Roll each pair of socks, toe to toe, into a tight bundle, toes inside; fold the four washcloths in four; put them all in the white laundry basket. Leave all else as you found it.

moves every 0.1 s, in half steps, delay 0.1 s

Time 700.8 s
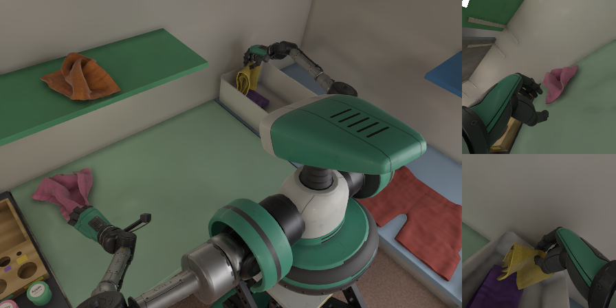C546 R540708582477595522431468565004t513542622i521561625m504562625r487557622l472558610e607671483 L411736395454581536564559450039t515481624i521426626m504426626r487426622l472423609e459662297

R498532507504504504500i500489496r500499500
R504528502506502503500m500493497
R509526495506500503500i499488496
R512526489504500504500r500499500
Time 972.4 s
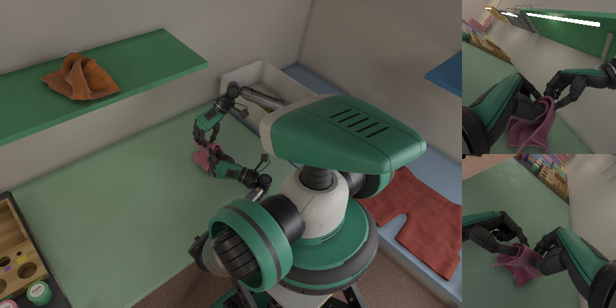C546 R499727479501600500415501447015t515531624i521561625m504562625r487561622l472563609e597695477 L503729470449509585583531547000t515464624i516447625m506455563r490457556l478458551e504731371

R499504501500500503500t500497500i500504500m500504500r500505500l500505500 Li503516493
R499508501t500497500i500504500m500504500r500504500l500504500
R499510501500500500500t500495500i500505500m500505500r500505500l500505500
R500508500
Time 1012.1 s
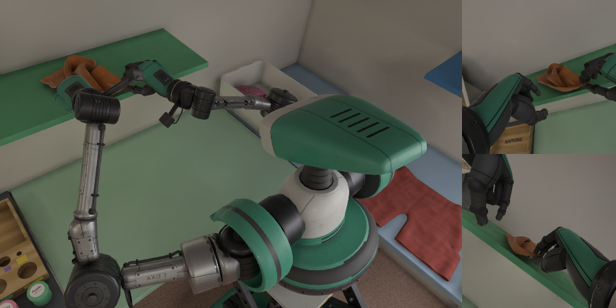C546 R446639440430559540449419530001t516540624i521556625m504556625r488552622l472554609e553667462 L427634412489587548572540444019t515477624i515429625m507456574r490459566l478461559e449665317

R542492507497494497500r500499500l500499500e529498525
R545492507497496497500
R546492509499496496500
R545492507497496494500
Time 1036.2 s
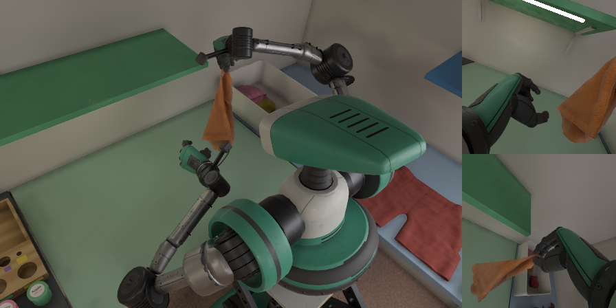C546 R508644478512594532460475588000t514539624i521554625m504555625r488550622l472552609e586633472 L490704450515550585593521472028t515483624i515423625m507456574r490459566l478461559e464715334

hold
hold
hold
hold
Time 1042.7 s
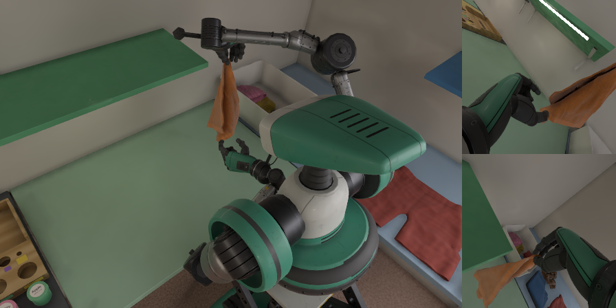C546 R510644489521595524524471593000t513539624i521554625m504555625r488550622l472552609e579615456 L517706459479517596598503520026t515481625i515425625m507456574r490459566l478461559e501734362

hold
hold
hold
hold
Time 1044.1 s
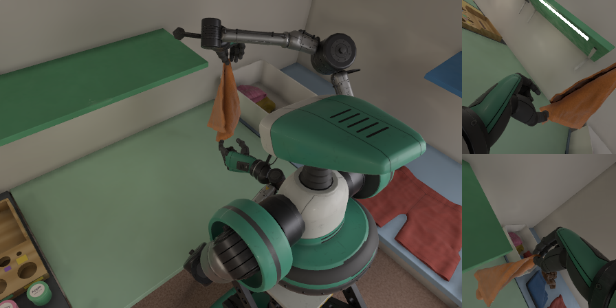C546 R510644489521595524524471593000t513539624i521554625m504555625r488550622l472552609e579615456 L517706459479517596598503520026t515481625i515425625m507456574r490459566l478461559e501734362

hold
hold
hold
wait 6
L494498508500498500500t500498500i500501500
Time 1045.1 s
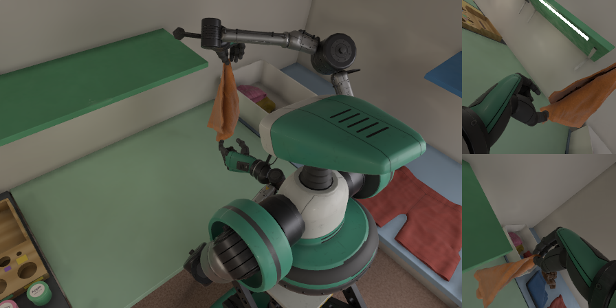C546 R510644489521595524524471593000t513539624i521554625m504555625r488550622l472552609e579615456 L517706459479517596598503520026t515481625i515425625m507456574r490459566l478461559e501734362

L487496515503496500500t500493499i500506500m500500499r500500499l501500499
L485494519t500499500i500500501m500500501r500501500l501500500
L485494519503498500500t500494499i500505499m499500500
L485496519501496501500t500499500i500502500m500500501l500500501
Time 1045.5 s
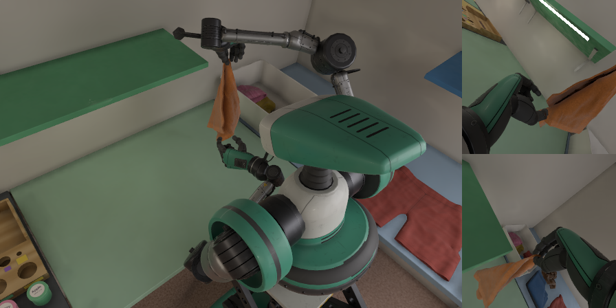C546 R510644489521595524524471593000t513539624i521554625m504555625r488550622l472552609e579615456 L515705463478516596597503522021t515478624i515427626m507456574r490460565l479461559e501733364

L485496519501496501500t500496499i500505499m500500499l500499500
L484494521t500500501i500500501m500500501l500500501
L482494522t500499500i500501500m499500500l501500500
L482496525t501493499i501507499m500500499r500499499l500500499e491490514
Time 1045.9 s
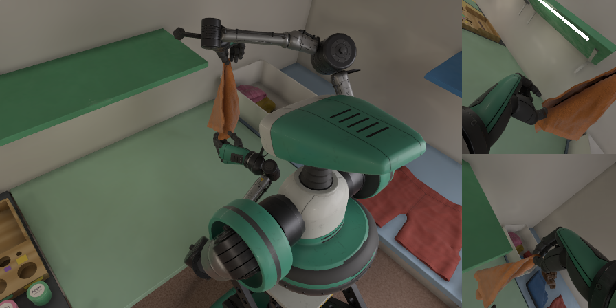C546 R510644489521595524524471593000t513539624i521554625m504555625r488550622l472552609e579615456 L511704467475515596597503524017t515475624i515430625m506457574r490460566l479461560e501732366

L482496522t500499500i500502500m500500501r500499500l500500499e490490512
L488496514t500495499i500506499m500500499
Lt499502501i499499501m500500501r500500501l500500501
Lt500497499i500504499m500500499l501500500
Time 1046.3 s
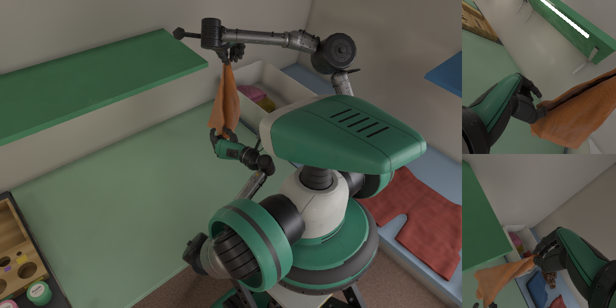C546 R510644489521595524524471593000t513539624i521554625m504555625r488550622l472552609e579615456 L508703471475515596597503524010t515471624i516435625m506457574r490459566l479461559e500731368

Lt500502501i500498501m500500501l500500501
Li500499500
hold
Lt500499500i500501500
L504500502503500500500t500494499i500506499m500500499r500500499l500500499
L506500503t500497500i500502500m500499500r500501500
L506500503t500496500i500504500r500501500
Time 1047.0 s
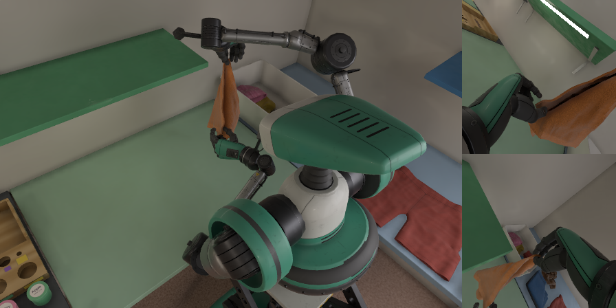C546 R510644489521595524524471593000t513539624i521554625m504555625r488550622l472552609e579615456 L508703471475514596597503524010t515471624i516435625m506457574r490460566l478461560e500731369

L504500502t500497499i500503499r499500500
L503500500t500499500i500501500r500499500l501500501
L503500500t500497500i500504500m500501500
L503500500i500502501
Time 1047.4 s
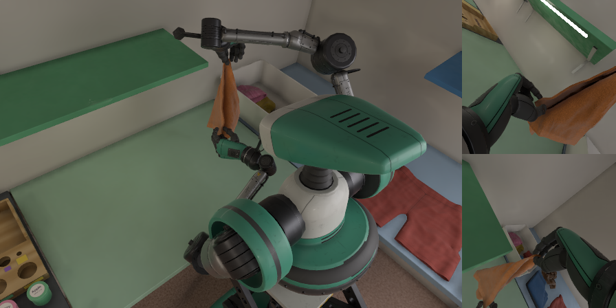C546 R510644489521595524524471593000t513539624i521554625m504555625r488550622l472552609e579615456 L509704471475514596597503524004t515467624i516440625m506456574r490460566l478461559e501731369

Lt500496500i500504500
Lt500496500i501504500
Lt500496500i501505500
Lt499496500i500504500
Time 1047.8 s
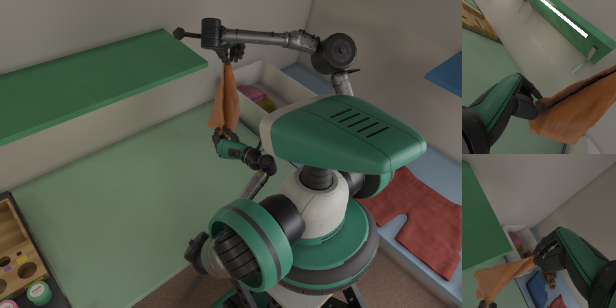C546 R510644489521595524524471593000t513539624i521554625m504555625r488550622l472552609e579615456 L510704472475514596597503524000t515463624i516443625m506457574r490459566l479461560e501731369

Lt499496500i500505500
Lt500495500i501506499
Lt500494500i501507499
Lt500493499i501505498
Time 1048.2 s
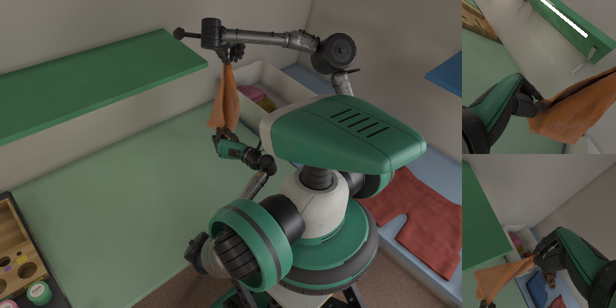C546 R510644489521595524524471593000t513539624i521554625m504555625r488550622l472552609e579615456 L510704472475514596597503524000t515463625i516445626m506457574r490459566l479461560e501731369

Lt501490497i502511497m500500499r500500499l500500499
Lt501483494i503518494m500500497r500500497l500500497
Lt502478491i504522491
Lm500500497r500500497l501500497
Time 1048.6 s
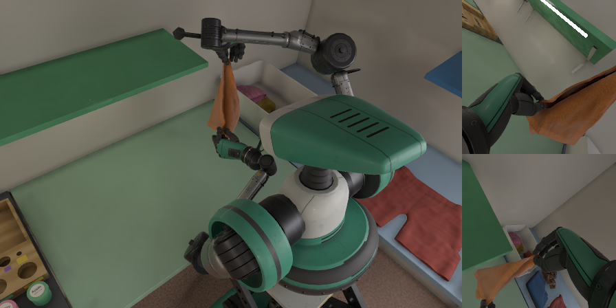C546 R510644489521595524524471593000t513539624i521554625m504555625r488550622l472552609e579615456 L509704472475514596597503524000t516462626i517446626m506457573r490459565l479461559e501731369

Lm500500497r500500497l501499497
Lm500500497r500500497
Lm500500497r500500497l500500498
Lm500500497r500500497l500500498
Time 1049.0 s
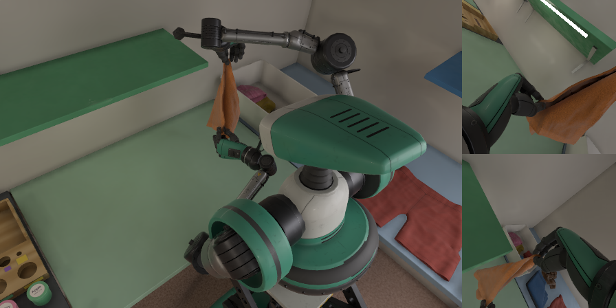C546 R510644489521595524524471593000t513539624i521554625m504555625r488550622l472552609e579615456 L509704471475514596597503524000t515462625i516446626m506457569r490460561l479460555e501731369

Lm500500497l500500498
R504500499499496501500 L499496496497504503500m500500497r500499497l500499498
R513502499500488503500e533486500 L491492487491512508500m500500497
R518504499498482504500e550482500 L484490480488516511500m500499498l500499499
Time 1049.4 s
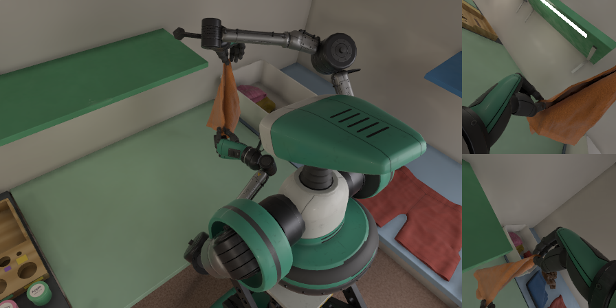C546 R510645489521595524523471593000t513539624i521554625m504555625r488550622l472552609e579615456 L509703471476514596597504523000t515462625i516446626m506457565r491459558l479460553e500731369

R520504498498478504500t502508498m500498500 L484488477485518511500r499499499l500499499
R520504498497478506500t502507498 L485488478485518511500m500499499
R518504499497480506500 L484490480485518511500m500499499r499499499
R520506501498480504500t502507498i500495498r500499500l500499500 L482490478485516511500r500498499
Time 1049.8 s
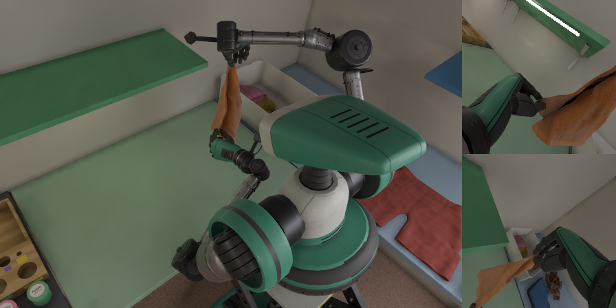C546 R514646489514596526510473596000t514540624i521554625m504555625r488550622l472552609e590613458 L507702467487523597599513510000t515462625i516446626m506456563r490458556l478458551e492730362

R518508499498480504500 L482488478487516512500e456486473
R520508498497480506500 L484486480487518512500e453482473
R520512498497480506500 L484484480485518511500e456480473
R521514499498480504500e550524522 L482484478485518511500e458480473
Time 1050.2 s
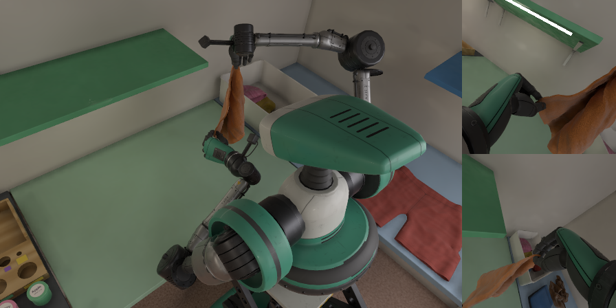C546 R518647489506596526496474597000t514540624i522555625m504554625r488549622l472551609e600615462 L503700462497532595597522496000t515462625i516446626m506455562r490457556l478458551e483728356

R523516501498480504500e550528522 L481484480485518511500e458478473
R521518499498478504500e552526517 L481484480485518511500e458474473
R521518499498478504500 L481482480485516511500e460470475
R521520499497480506500 L482482481485516511500
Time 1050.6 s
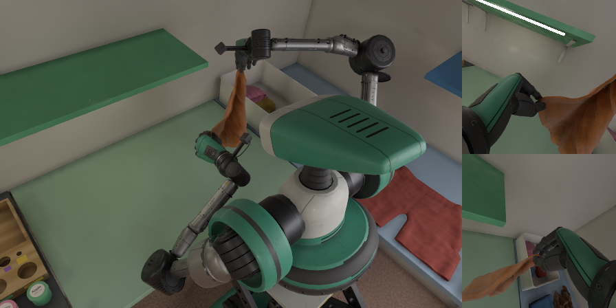C546 R522651489499597525482475595000t514540624i522555625m504554625r488549622l472551609e611620466 L500697457506543590594528480000t516462625i516446626m506455562r490457556l478458551e474723350

R521520499497480506500 L482482481485518511500
R519522496498480504500 L484482482485518511500
R517524495497480503500 L485480484485518511500
R517526495497480503500 L486480485487518509500
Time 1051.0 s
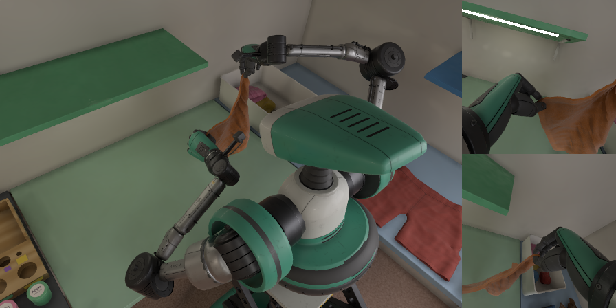C546 R526656489492597523468475592000t515540624i522555625m504554625r488549622l472551609e622626469 L496693453513553584588532465000t516462625i516446626m506455562r490457556l478458551e466716344

R517528495497480506500 L486480488487518509500
R519530494497478506500 L488480490485518511500
R517530495497478506500 L488480490485518511500
R516530493498480504500 L488480487485518511500e471456483
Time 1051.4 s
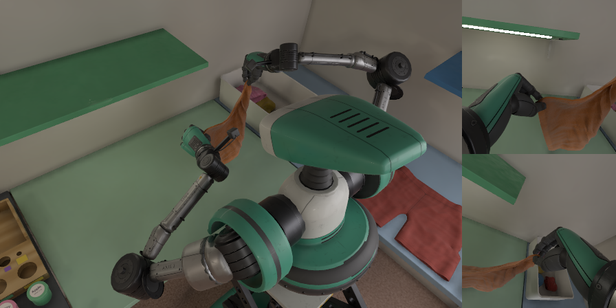C546 R529662488486597520455476586000t515540624i522555625m504554625r488549622l472551609e631635470 L494690450520563575580534450000t516462625i516446626m506455562r490457556l478458551e459708341

R514530492498480504500 L488482484485518511500
R513530491498480504500 L491482484485518511500
R510530490497480506500 L495484488487518512500
R510530490497480506500 L495486491487518512500
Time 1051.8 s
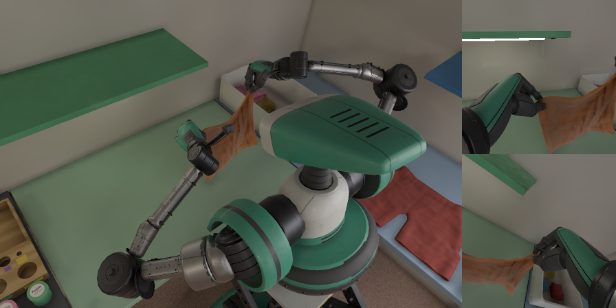C546 R532668486480597516443475579000t515540624i522555625m504554625r488549622l472551609e640644470 L492686447523572565570534437000t516462625i516446626m506455562r490457556l478458551e454700337

R509530489497478506500 L496486493485518511500
R508528488498478504500 L496486493485518511500
R508530488498480504500 L496488493485516511500
R508530488497480506500 L496488493485516511500
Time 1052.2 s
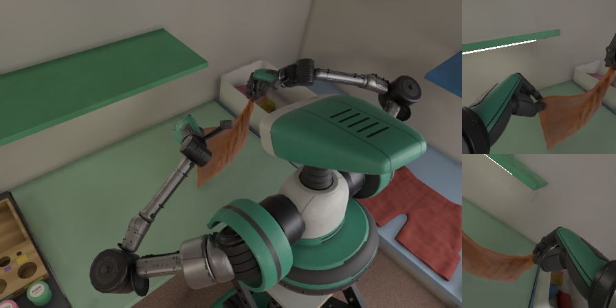C546 R534675484474596511433474569000t515540624i522555625m504554625r488549622l472551609e647653468 L491684445525581554558532425000t516462626i516446626m506455562r490457556l478458551e451694337

R508530488497480506500 L497488494485518511500
R506522492498484504500 L499490496488514508500
L500494497
R501502499 L500498497500502500500
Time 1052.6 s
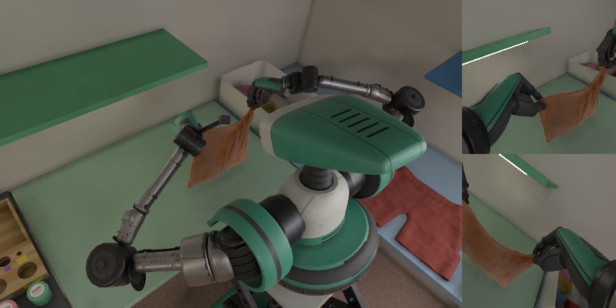C546 R535681481470595506425473560000t515540624i522555626m504554625r488549622l472551609e652660465 L490682443524587542546528416000t516462626i516447626m506455562r490457556l478458551e450690339

hold
L500500500500500500500
hold
hold
